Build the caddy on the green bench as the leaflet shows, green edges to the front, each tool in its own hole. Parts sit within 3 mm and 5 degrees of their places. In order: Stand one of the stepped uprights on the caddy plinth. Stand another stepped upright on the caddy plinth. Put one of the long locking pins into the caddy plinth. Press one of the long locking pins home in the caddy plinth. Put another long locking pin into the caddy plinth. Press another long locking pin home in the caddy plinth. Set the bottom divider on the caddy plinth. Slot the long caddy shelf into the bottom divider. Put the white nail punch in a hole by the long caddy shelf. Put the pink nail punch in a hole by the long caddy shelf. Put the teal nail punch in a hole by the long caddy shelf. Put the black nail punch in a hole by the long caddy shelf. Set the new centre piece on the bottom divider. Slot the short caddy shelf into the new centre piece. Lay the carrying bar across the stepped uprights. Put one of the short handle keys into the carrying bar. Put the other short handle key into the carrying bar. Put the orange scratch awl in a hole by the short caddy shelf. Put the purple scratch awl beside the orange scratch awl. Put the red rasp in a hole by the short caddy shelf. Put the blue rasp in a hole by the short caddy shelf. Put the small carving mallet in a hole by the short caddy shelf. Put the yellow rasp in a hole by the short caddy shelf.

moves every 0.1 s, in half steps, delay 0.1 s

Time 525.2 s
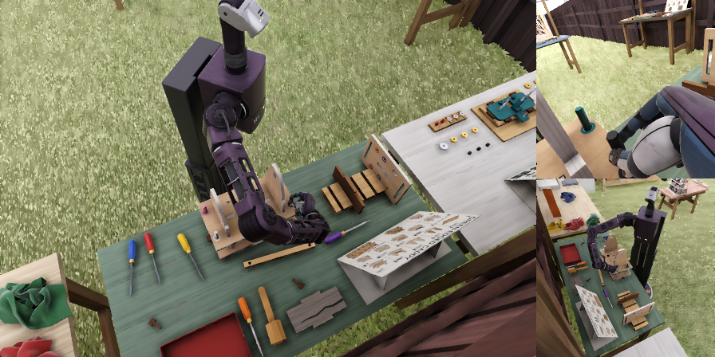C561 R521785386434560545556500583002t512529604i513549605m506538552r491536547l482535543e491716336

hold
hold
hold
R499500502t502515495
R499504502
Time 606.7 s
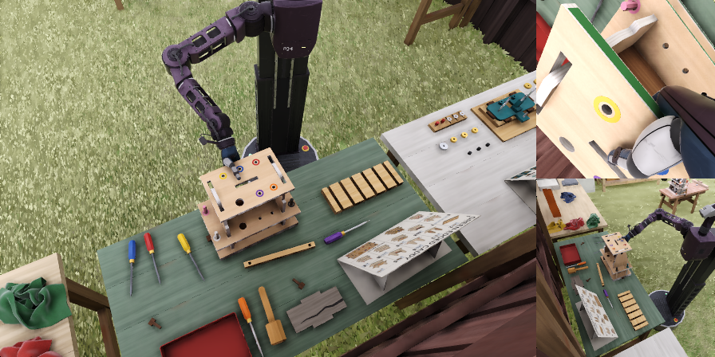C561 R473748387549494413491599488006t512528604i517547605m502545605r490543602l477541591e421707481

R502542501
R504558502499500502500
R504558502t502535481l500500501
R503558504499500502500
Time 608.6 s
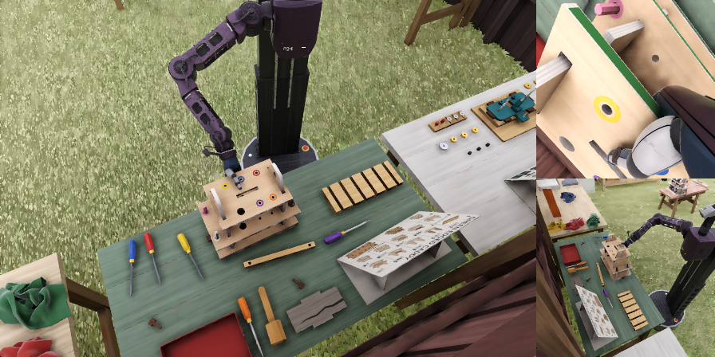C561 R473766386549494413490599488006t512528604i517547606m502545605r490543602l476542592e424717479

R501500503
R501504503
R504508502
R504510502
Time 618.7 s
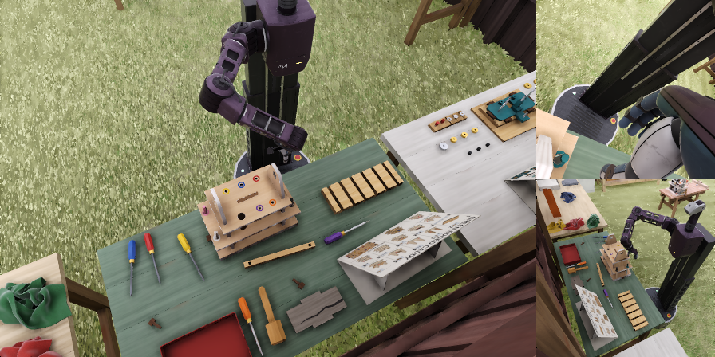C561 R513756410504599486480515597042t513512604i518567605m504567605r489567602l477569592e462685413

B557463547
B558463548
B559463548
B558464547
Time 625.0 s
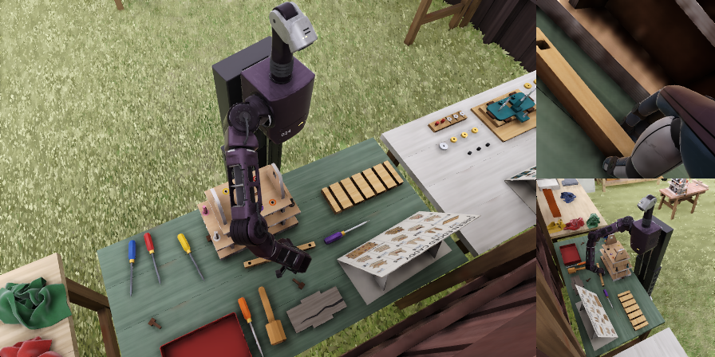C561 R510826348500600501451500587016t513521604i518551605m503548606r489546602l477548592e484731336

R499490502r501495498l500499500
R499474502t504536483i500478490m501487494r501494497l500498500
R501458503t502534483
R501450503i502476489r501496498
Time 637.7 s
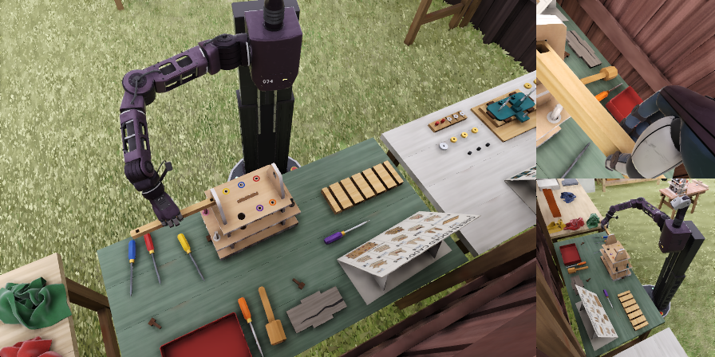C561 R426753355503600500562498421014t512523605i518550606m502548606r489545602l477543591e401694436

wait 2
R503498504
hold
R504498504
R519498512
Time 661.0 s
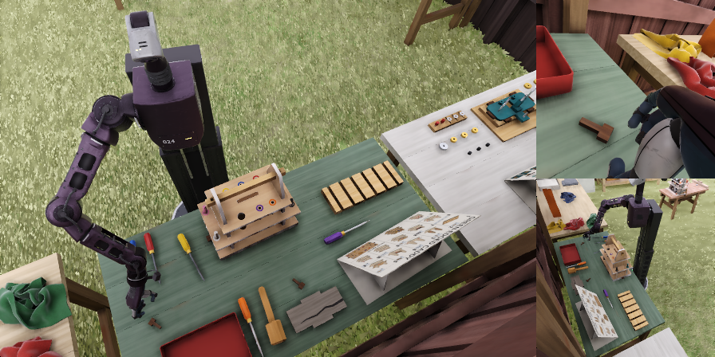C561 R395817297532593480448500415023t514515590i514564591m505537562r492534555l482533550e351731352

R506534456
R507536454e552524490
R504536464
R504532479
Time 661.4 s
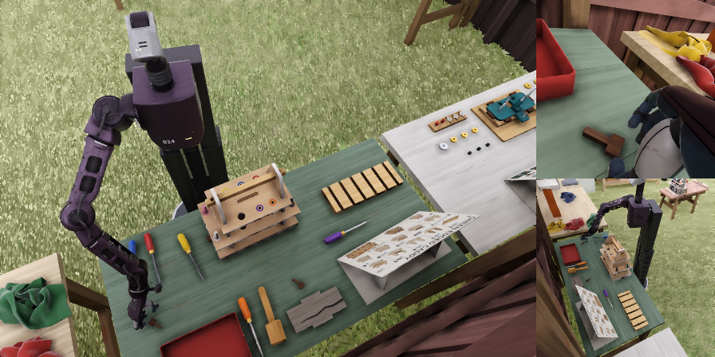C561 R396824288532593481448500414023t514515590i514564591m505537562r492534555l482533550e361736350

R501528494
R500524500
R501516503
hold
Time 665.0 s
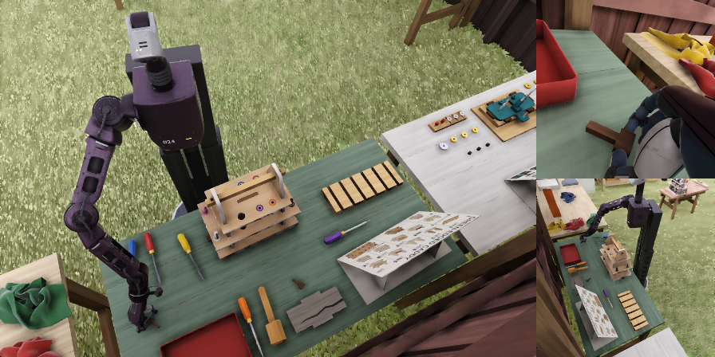C561 R397816288531593483452500412011t515522591i515555592m505537554r492534549l482533544e357730349

R547398532510468512500t501512494i502486492e470414479
R549402536509464513500t501515493i503484491r499501499e477420484
R547412537509462513500t501517492i504482490l500501499e487424485
R543422535509460513500t501519490i504481488
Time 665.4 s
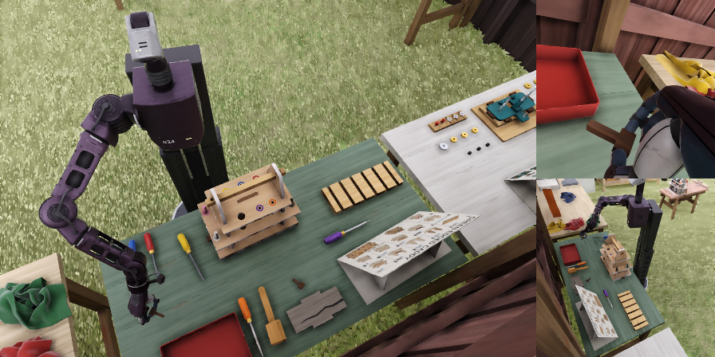C561 R405799294527596493470501405011t515522591i515554591m505538553r492535548l482534543e353714345

R539432533508460515500r500501499
R536438531506460514500
R534444530504462515500
R532448530502462514500e496466500
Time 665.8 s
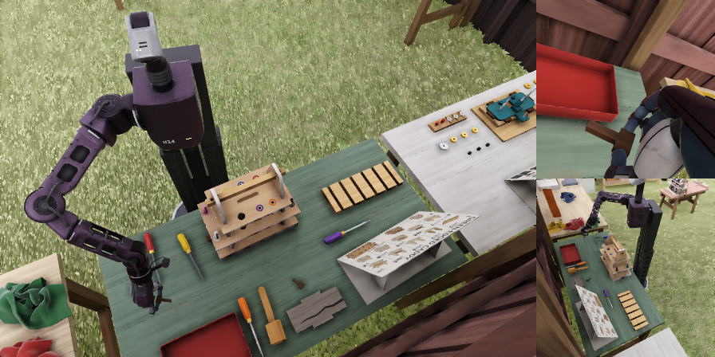C561 R412785300518598503496504400011t515523591i515554592m505538553r492536547l482535543e353703343

R531454531502460514500e501470498
R530458530502460514500t500514493i502485492m500500499l500501500
R528462530500462513500t500509496i501489495r500501499l500501499
R527464527497462514500t500508496i502490495
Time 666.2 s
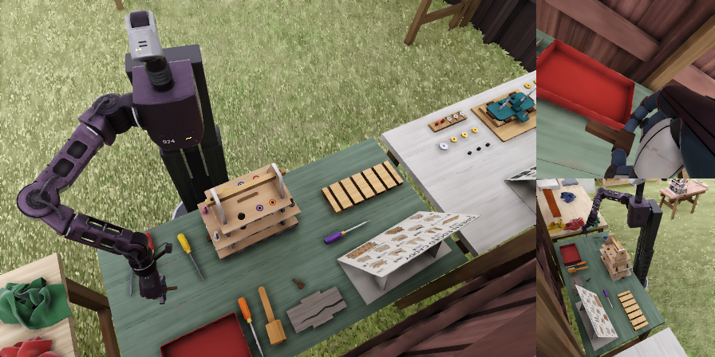C561 R417776306506600507523505403011t515523591i515555592m505538552r492536547l482535542e354696343

R524470528496462513500t500507496i502490495e503478499
R524472528496460513500l500500501e504484500
R522474527496462512500r500500501
R522476527494462513500
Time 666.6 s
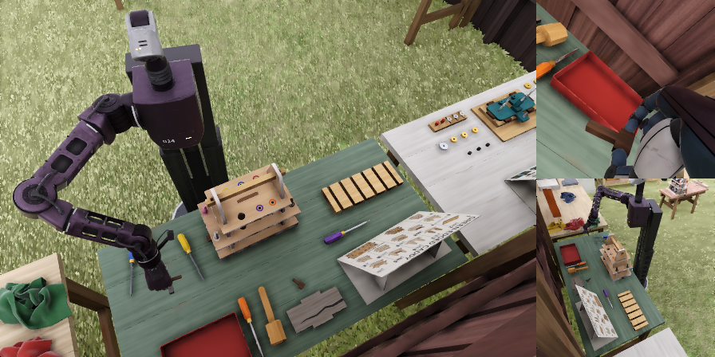C561 R422771311495600504547506412011t515523591i515555592m505538552r492537546l481536542e355692342

R521476524494462513500
R521482524492462512500
R521482524493460510500e503492499
R519484525491460509500e500496500
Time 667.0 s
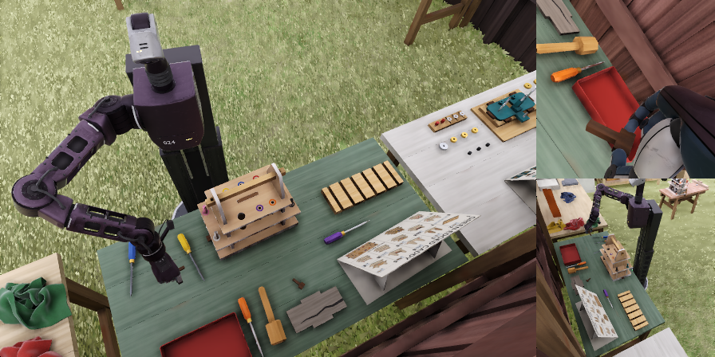C561 R426766315487599497568507427011t515523591i515555592m505538552r492537547l481536543e357688342

R519486525491462509500
R519488525489462508500
R519488525489462508500
R519490525490462506500
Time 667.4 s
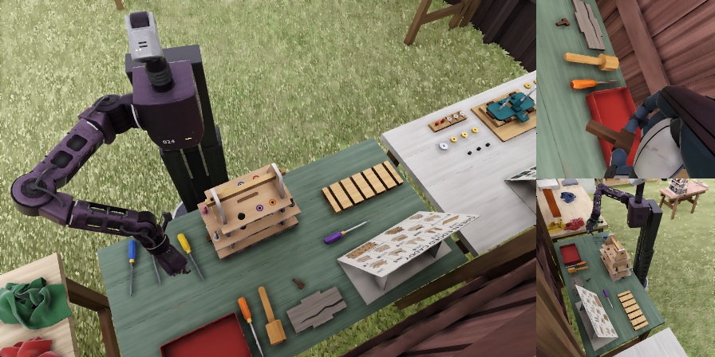C561 R429764319483598486585507448011t515523591i515555592m505538552r492537547l481536543e358686342

R517492524488462505500
R515494523488460505500
R515492523487460504500
R517492524487460503500e497502501
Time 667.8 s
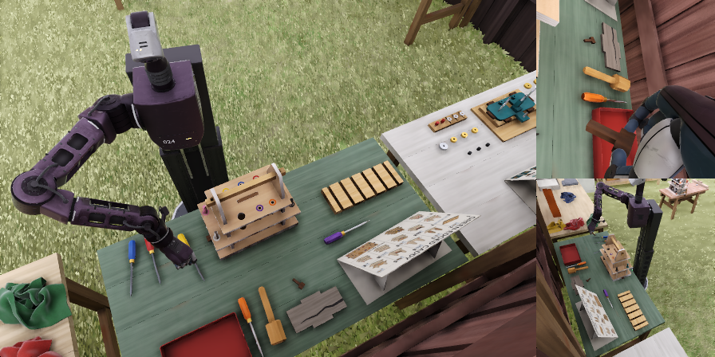C561 R432762323485595474596508472011t515523591i515555592m505538552r492537547l481536543e359683342

R517494524487462503500e493506501
R517496524488462501500e497502501
R515496523488462501500e502492501
R514496521488466501500e504490500
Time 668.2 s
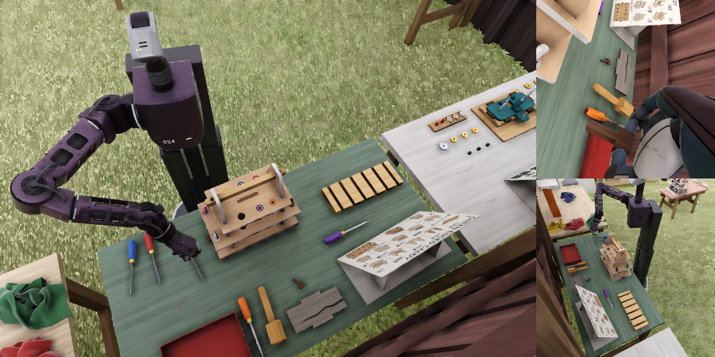C561 R435761327492592462600508498011t515523591i515555592m505538552r492537547l481536543e359684342

R509498513493480501500
R505500507
hold
R502498501500500500500
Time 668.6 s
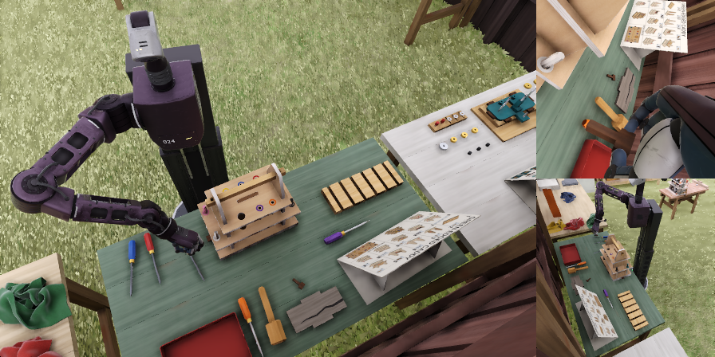C561 R437761329497591458599508510011t515523591i515555592m505538552r492537547l481536543e359683342

hold
hold
R504498509496490500500
R509496518489474499500
R513494522486464497500
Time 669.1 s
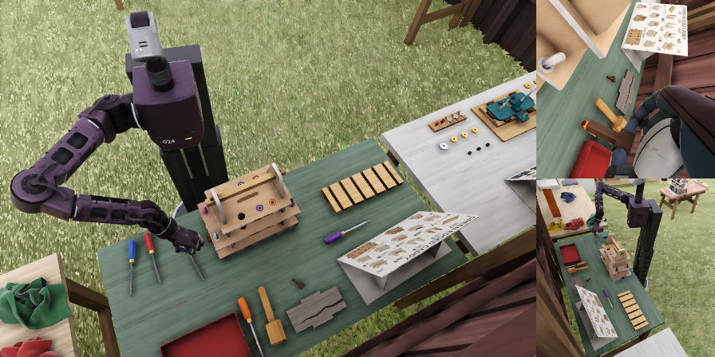C561 R438760330500589455598508517011t515523591i515555592m505538552r492537547l481536543e359682342

R515492523486462497500
R514492525486462497500
R514492525487462496500
R513492524487462496500
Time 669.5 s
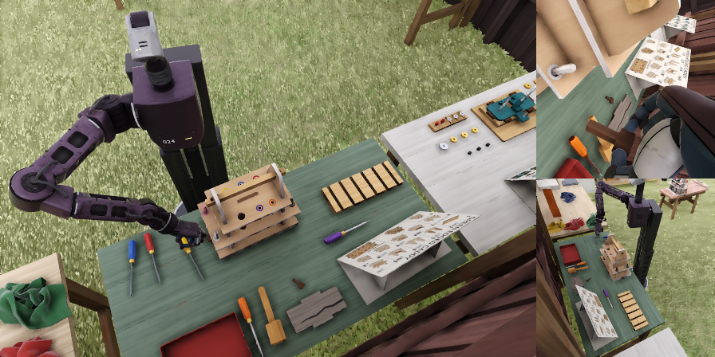C561 R441759334515584448591509542011t515523591i515555592m505538552r492537547l481536543e359681342

R511492523487462496500
R510492525487462496500
R510492525487462494500
R511488523487462491500
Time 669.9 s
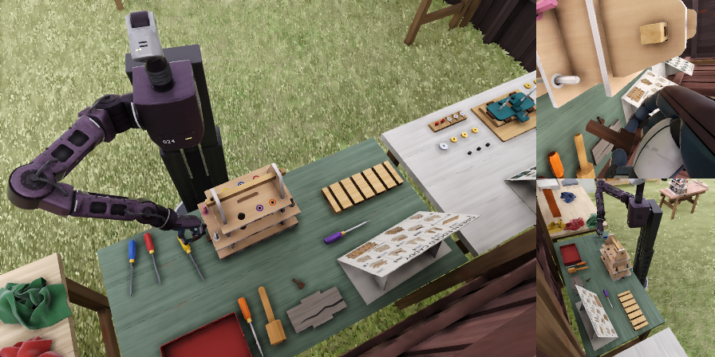C561 R443757339532578447577511563011t515523591i515555592m505538552r492537547l481536543e360678343

R511488523487462491500
R508488524487462491500
R507488526489462490500
R507488526490462488500
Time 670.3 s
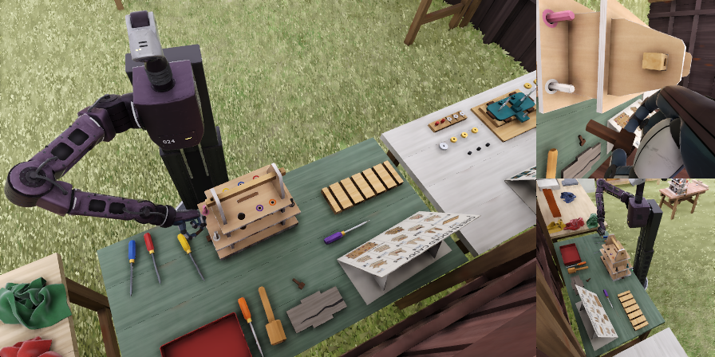C561 R445754343551571451559513580011t515523591i515555592m505538552r492537547l481536543e360676343

R506486523488464487500t499507497
R504486522488464487500t499510495i502488493m500500501
R504486522489464486500t499507497i502490495
R504484524489462486500
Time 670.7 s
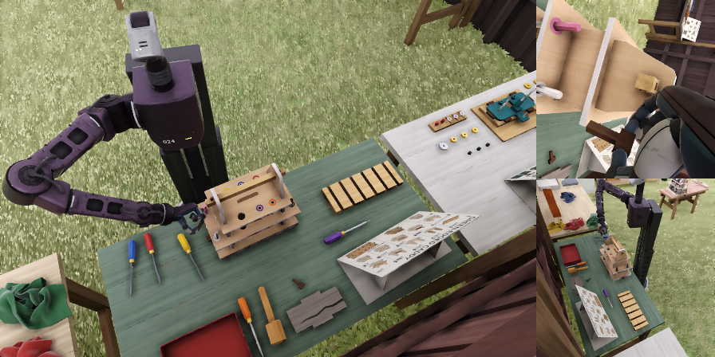C561 R446751348568562461538515591011t514523591i515555592m505538553r492537547l481536543e359676344

R504482524490462484500
R502482523492464485500t500508496
R502482523493464483500t500509496i501489494
R499480524494464481500t500507497i501490495
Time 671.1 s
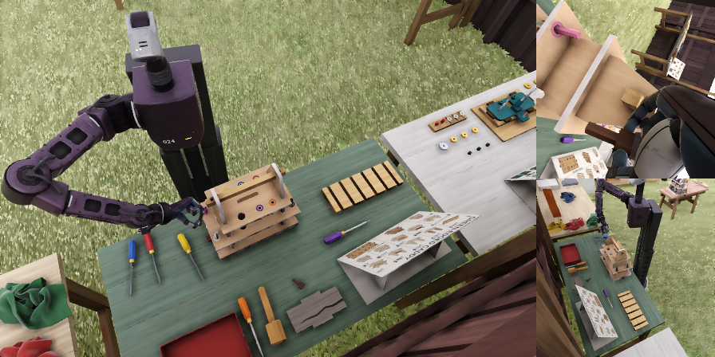C561 R447747353583551477515518597011t514523591i515555592m505538553r492537547l481536543e358676344

R497480523494464481500
R496478521495466479500e479526501
R496476522495466479500e475540501
R494476521497466479500t500509496i502489494
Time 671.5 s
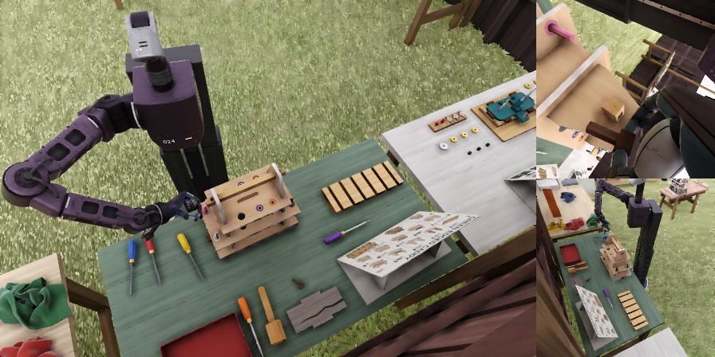C561 R446742358592538497494522597011t514522591i515555592m505538553r492537547l481536543e354681344

R492476521499466479500t500510495i502488493
R492474521500466478500t500507496i502490495m500500499
R492472521501466476500
R492474521503466477500
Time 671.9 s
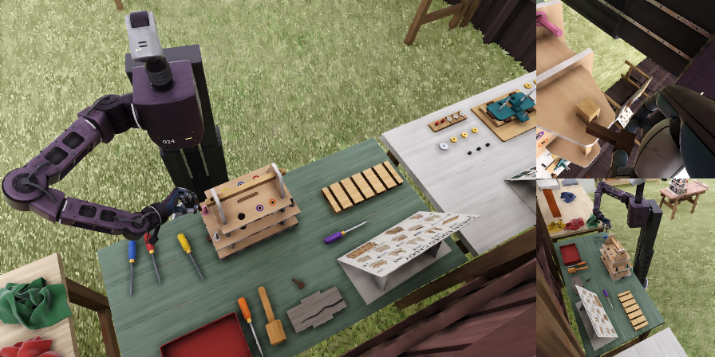C561 R444737362595524519475524594011t514523591i515555592m505538552r492537547l481536543e353685344

R496476522504468478500t500509496i502489494
R511496523504476482500t500510495i502488493
R532520525503488490500t501507497i502490495
R533526519500496496500
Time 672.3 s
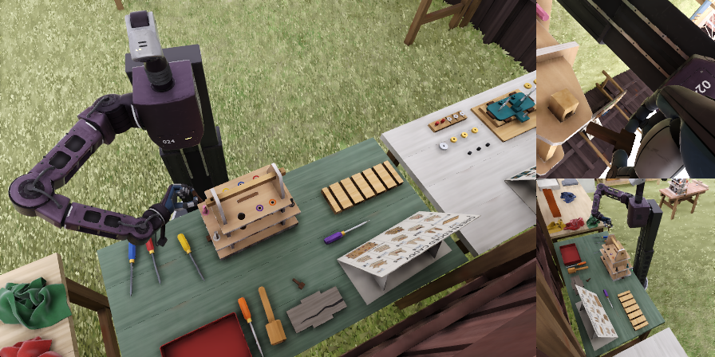C561 R446736368593511536462526589011t514523591i515555592m505538552r492537547l481536543e357691342

R519514512
hold
Rt500507497
hold
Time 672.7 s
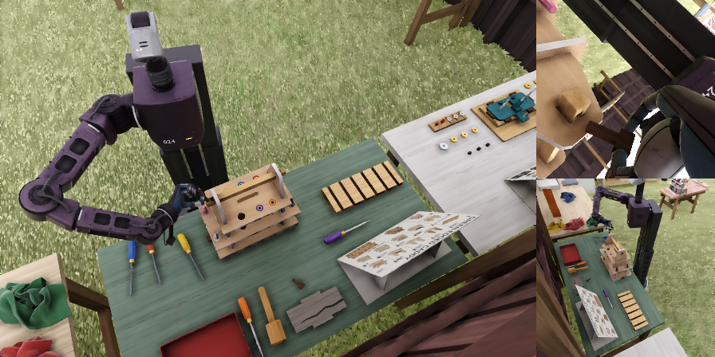C561 R447737368593511536462527589011t514522591i515555592m505538552r492537547l481536543e359692341

R507502504
R516508513
R521512517
R513508513
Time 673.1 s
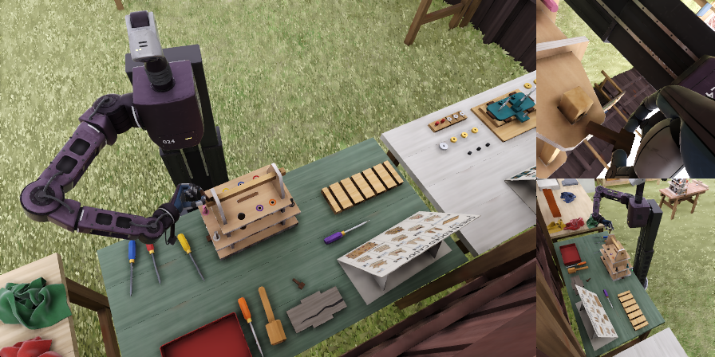C561 R450739370593511536462527589011t514522591i515555592m505538552r492537547l481536543e361693340

R505504507500502500500
hold
hold
hold
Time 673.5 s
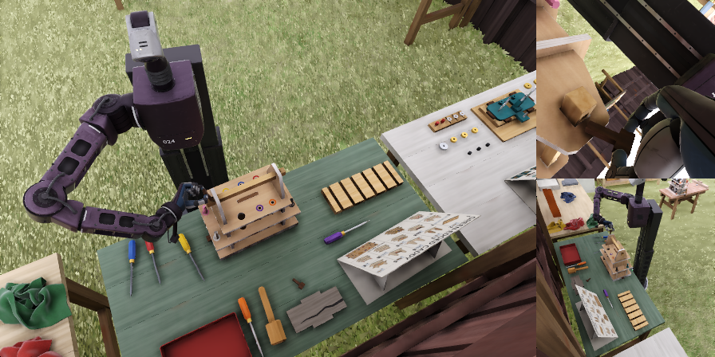C561 R450739370593511535463526589011t514522591i515555592m505538552r492537547l481536543e361694340

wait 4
R504502502
R507504504499500502500
R511506505
R509508504
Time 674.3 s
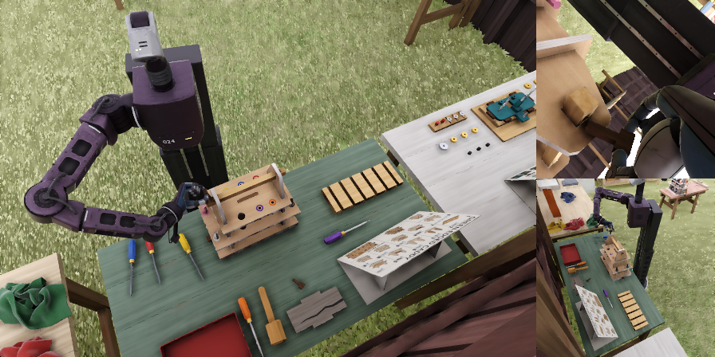C561 R451740371593512535463526589011t514522591i515555592m505538552r492537547l481536543e362694340

R505508503499500502500
R500508504
R497504505
R495502506
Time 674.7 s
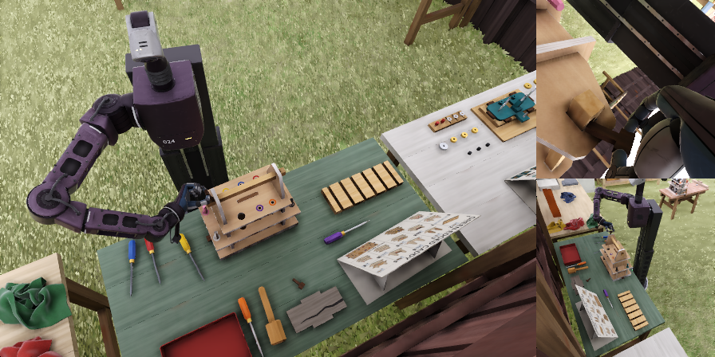C561 R451741371593512535463526589011t514523591i515555592m505538552r492537547l481536543e362695340

R495502506
R495502506
R496502504e497492501
R498500504500500504500e500488500
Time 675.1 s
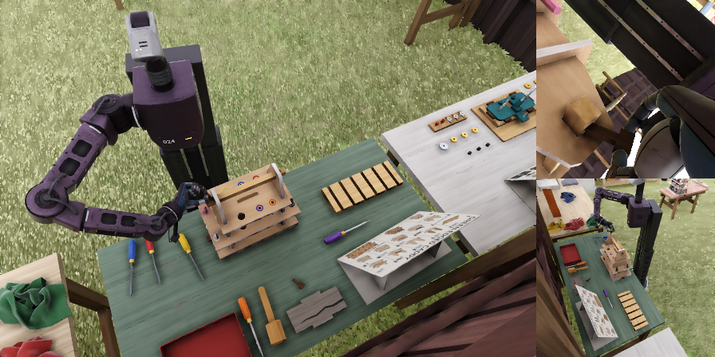C561 R450742372593512535463527589011t514523591i515555592m505538552r492537547l481536543e361694340

R505500503504500513500e515484496
R508498502505500521500
R511498501506500523500
R511498501507500521500
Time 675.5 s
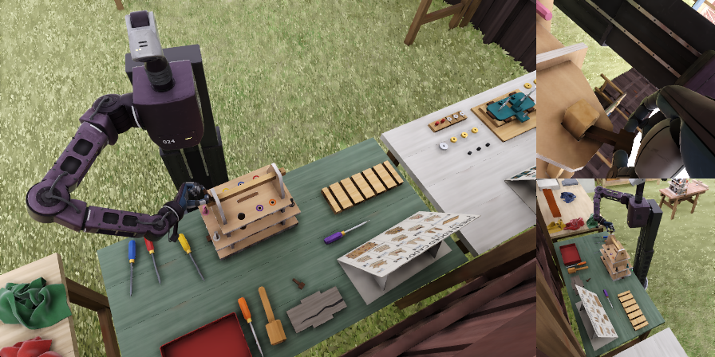C561 R450742372591522536460519590011t513523591i515554592m505538552r492537547l481536543e365690339

R510500498507500521500
R510502498507500521500
R510502498507500521500t502507497i501491496
R509502500507500517500
